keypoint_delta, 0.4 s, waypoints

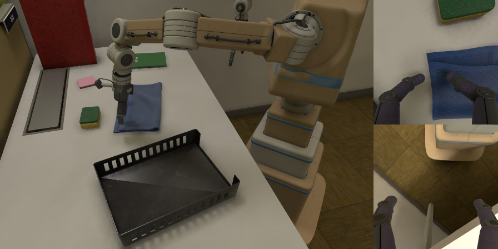R 239 599 1231, 0 100 0, -50 0 -87, 126, tips 0 -74 146, 0 74 147. L -225 610 782, -12 99 0, -2 0 100, 36, tips 0 27 146, 0 -26 146. Camera 672, 0 64 77, 100 0 0

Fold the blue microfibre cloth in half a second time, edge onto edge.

R500500500500500500500500500i500500500 L505541497495496506495501516t500499500i500500500
